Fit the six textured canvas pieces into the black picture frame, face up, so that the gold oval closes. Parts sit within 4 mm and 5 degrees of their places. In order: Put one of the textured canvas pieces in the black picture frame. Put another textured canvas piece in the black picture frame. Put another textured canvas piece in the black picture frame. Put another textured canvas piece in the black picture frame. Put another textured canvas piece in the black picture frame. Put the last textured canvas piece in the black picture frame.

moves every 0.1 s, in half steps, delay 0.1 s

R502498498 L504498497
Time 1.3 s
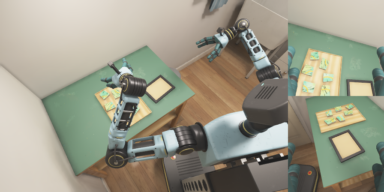C560 R591677428421554470469508595112t519434631i519566631m481566631r481434631e669678383 L471650367457556571572473564112t519566631i519434631m481434631r481566631e475678284

L516506497500506502500
L535518500501516504500
R504500497 L555532502501528506500
L571542502501538508500
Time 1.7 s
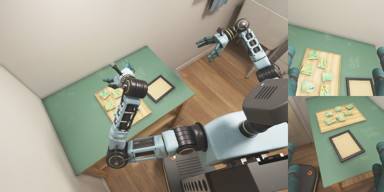C560 R591677428422554470469508595112t519434631i519566631m481566631r481434631e669678383 L474652367460556573575474560112t519566631i519434631m481434631r481566631e475679283

L578548505501542508500
L578550507503544508500
L568552517503546508500
L553552525503546508500
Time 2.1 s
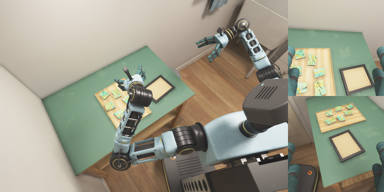C560 R591677428422554470469508595112t519434631i519566631m481566631r481434631e669678383 L487660369477553582589478540112t519566631i519434631m481434631r481566631e478690282

L544552533503546508500
L542550533505546507500e524542486
L548550532505546507500
L553550527507544505500
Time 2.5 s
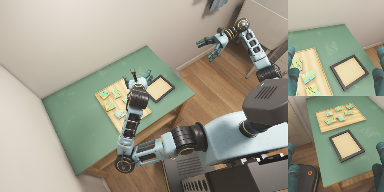C560 R591677428422554470469508595112t519434631i519566631m481566631r481434631e669678383 L496670375498550586597482513112t519566631i519434631m481434631r481566631e482699281

L561552524507544505500
L567552523507544505500
L573552520507546505500
L578550517509546505500
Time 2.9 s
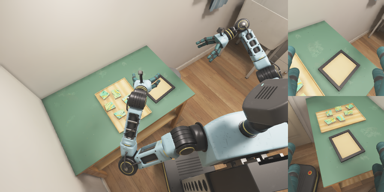C560 R591677428422554470469508595112t519434631i519566631m481566631r481434631e669679383 L507679380519547586598485486112t519566631i519434631m481434631r481566631e487706279

L584552514509546505500
L589552511509546503500
L594552506509546503500
L600552503509546503500
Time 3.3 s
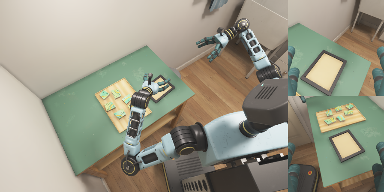C560 R591677428422554470469508595112t519434631i519566631m481566631r481434631e669679383 L522688383541544580591489459112t519566631i519434631m481434631r481566631e490710278

L605552496509546503500
R502498498 L608552491508546501500e500504510
L611552483508546501500
L612552476508546501500
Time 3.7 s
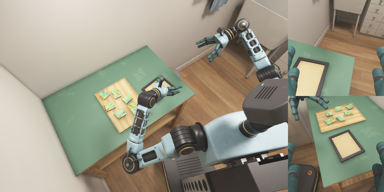C560 R591677428422554470469508595112t519434631i519566631m481566631r481434631e669678383 L540697383561540568576493436112t519566631i519434631m481434631r481566631e491712280

L612552466508546501500
L612552458508546499500
L606552457508546499500
L597548461508544499500
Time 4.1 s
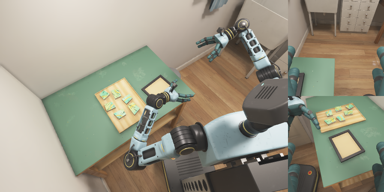C560 R591677428422554470469508595112t519434631i519566631m481566631r481434631e669678383 L560706377578537551556497417112t519566631i519434631m481434631r481566631e492714282

L576542472506538499500
L554530484504528499500
L532520494502518500500
hold
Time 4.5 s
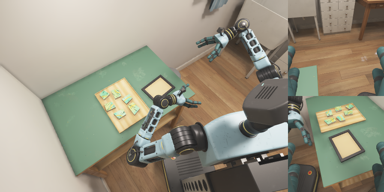C560 R591677428421554470469508595112t519434631i519566631m481566631r481434631e669678383 L573713373587534535538500407112t519566631i519434631m481434631r481566631e495718286

hold
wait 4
L501498496
hold
hold
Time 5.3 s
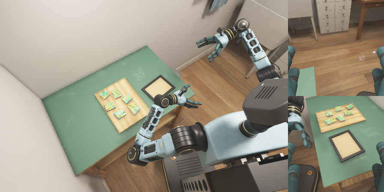C560 R591677428421554470469508595112t519434631i519566631m481566631r481434631e669678383 L574714373588534533535500406112t519566631i519434631m481434631r481566631e495718288

hold
hold
R502496498 L500496498
R502488498e498488500 L500488498e502492502
R502476498e498476500 L500476498e504478501
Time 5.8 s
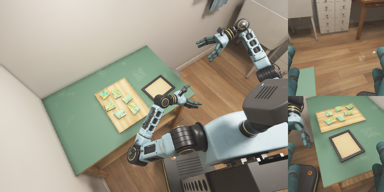C560 R591677428421554470469508595112t519434631i519566631m481566631r481434631e669678383 L574713372588534533535500406112t519566631i519434631m481434631r481566631e495718288

R502462498e498462500 L502462498e504464501
R501450496e498452500 L502450498e501454504
R501438496e496444501 L502440498e497450507
R500438498e496442501 L502438498e497448509
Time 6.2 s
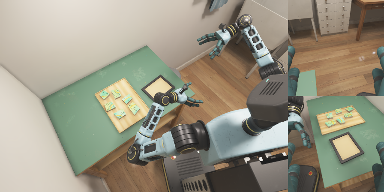C560 R591670428421554470469508595112t519434631i519566631m481566631r481434631e669673383 L574706372588534533535500406112t519566631i519434631m481434631r481566631e496713288

R500442498e496444501 L500444498e499450504
R500448498e496448501 L500448498e501450504
R502452498e498452500 L500452498e502452502
R502450498e498452500 L502450498e500452502
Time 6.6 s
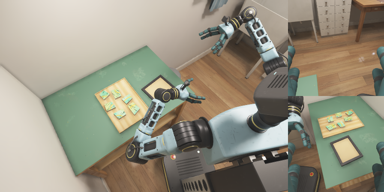C560 R591660428421554470469508595112t519434631i519566631m481566631r481434631e669663384 L574696372588534533535500406112t519566631i519434631m481434631r481566631e495704289

R502452498e498452500 L502452498e500452502
R502452498e498452500 L502452498e500452502
R501452496e498452500 L502452498e500452502
R501452496e498452500 L502452498e502452502
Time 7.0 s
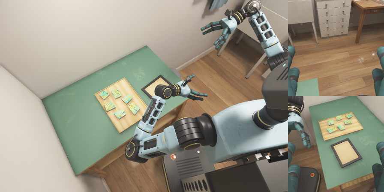C560 R591652428421554470469508595112t519434631i519566631m481566631r481434631e669655384 L574688372588534533535500406112t519566631i519434631m481434631r481566631e495696288

R502450498e498450500 L502450498e502450502
R502448498e498446500 L502448498e500448502
R502446498e498446500 L500446498e501448504
R502448498e498448500 L500448498e500450502
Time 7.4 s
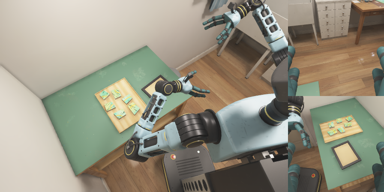C560 R591643428421554470469508595112t519434631i519566631m481566631r481434631e669646384 L574679372588534533535500406112t519566631i519434631m481434631r481566631e495687288

R502448498e498448500 L500448498e500450502
R501448496e498448500 L502448498e500450502
R501450496e498448500 L502450498e500450502
R501456496e498454500 L502456498e502452500
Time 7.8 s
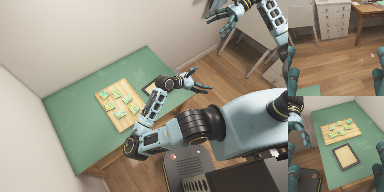C560 R591634428421554470469508595112t519434631i519566631m481566631r481434631e669637384 L574670372588534533535500406112t519566631i519434631m481434631r481566631e495678288

R502466498e500462500 L502468498e504458497
R502480498 L502480498e504474497
hold
hold
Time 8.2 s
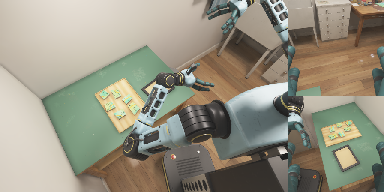C560 R591629428421554470469508595112t519434631i519566631m481566631r481434631e669630383 L574665372588534533535500406112t519566631i519434631m481434631r481566631e496670288

hold
B500500501
B501501505
B502503513
B503506522
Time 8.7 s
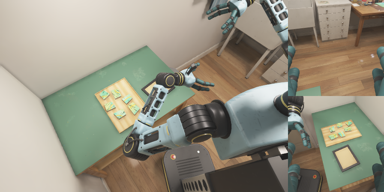C560 R590629428422554469469508595112t519434631i519566631m481566631r481434631e669630384 L574665372588534534536500407112t519566631i519434631m481434631r481566631e496670287

L496500499 B503508531
B504510539
B505511546
B506513553
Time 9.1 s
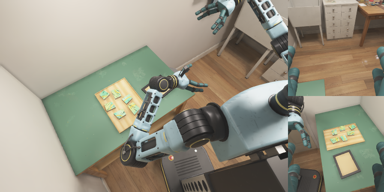C560 R575629427425554462460508591112t519434631i519566631m481566631r481434631e657630390 L563665370584534541544500410112t519566631i519434631m481434631r481566631e493670279

B507515559
B507516565
B508517570
B508519574
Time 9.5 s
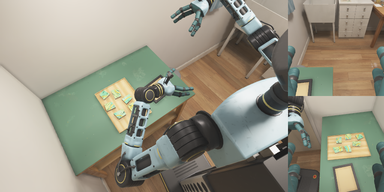C560 R545629421432554450445508583112t519434631i519566631m481566631r481434631e632630399 L543665364576534555559500419112t519566631i519434631m481434631r481566631e489670261

B508520578
B508520581
B509520583
B509521583
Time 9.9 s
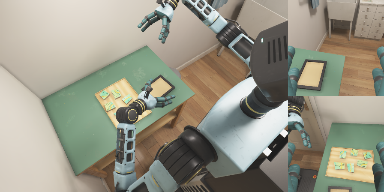C560 R507629406446554436428509568112t519434631i519566631m481566631r481434631e597630404 L518665349561534571576500435112t519566631i519434631m481434631r481566631e490670237

B509521583
B509521583
B509520582
B508520579
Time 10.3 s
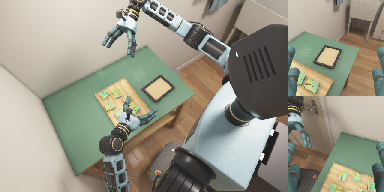C560 R471629380463554424413509548112t519434631i519566631m481566631r481434631e558630400 L496665328542534584589500455112t519566631i519434631m481434631r481566631e496670212

B508519575
B508518570
B507516565
B506515560
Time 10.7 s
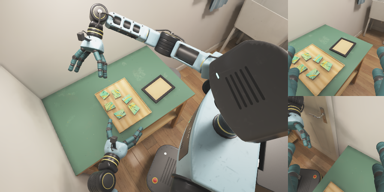C560 R445629348481554418404508527112t519434631i519566631m481566631r481434631e526630389 L481665304522534591597500477112t519566631i519434631m481434631r481566631e508670191

B506513554
B506511547
B505510539
B504508532
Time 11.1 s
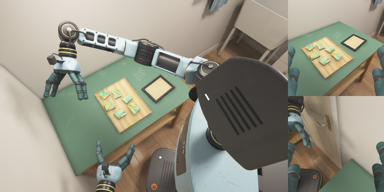C560 R431629323495554416401508511112t519434631i519566631m481566631r481434631e504630376 L474665285507534594600500493112t519566631i519434631m481434631r481566631e519670178

B502506523
B501503515
hold
hold
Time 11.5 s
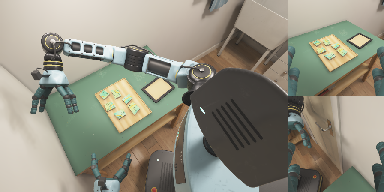C560 R426629310501554416400509504112t519434631i519566631m481566631r481434631e495630369 L472665275500534594600500500112t519566631i519434631m481434631r481566631e524670173

hold
hold
hold
hold
